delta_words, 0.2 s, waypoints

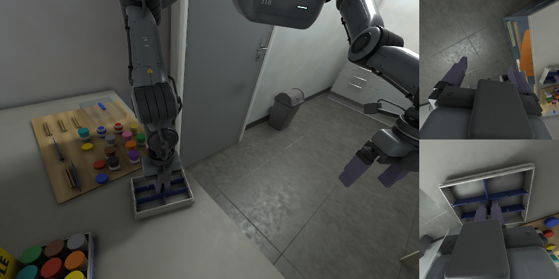R -74 497 356, 0 100 0, -93 0 -38, 14. L 396 292 276, 0 100 0, -100 0 -9, 94. Base. Camera 527, 9 63 77, 99 -14 0

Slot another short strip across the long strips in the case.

R left 3 up 17 away 1 tipaway 0 L right 0 B500500500
